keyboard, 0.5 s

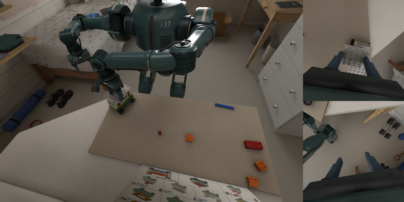R -430 522 655, 0 100 0, -85 0 -53, 69. L -213 512 439, 1 100 0, -80 0 59, 63. Base. Camera 653, -6 79 61, 100 7 0

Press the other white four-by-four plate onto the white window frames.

L> a21 f7 w14 e1 x10
